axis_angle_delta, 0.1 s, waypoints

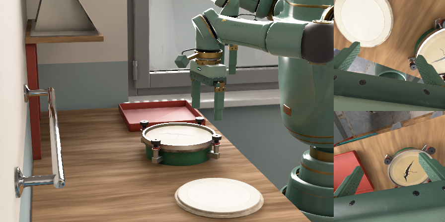R 346 -46 251, 0 0 -100, 0 100 0, 110. L 484 249 203, 1 0 -100, 23 -97 0, 110. Base. Camera 836 1552 583, -18 -94 -28, -98 19 0

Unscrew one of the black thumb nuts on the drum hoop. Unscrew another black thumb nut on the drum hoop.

right position: -0.1 0.0 0.1; rotation: 1.00 -0.01 -0.02 0.1
left position: -0.1 -0.1 0.0; rotation: -0.85 0.48 0.22 0.5
base: 1.1 0.4 1.5
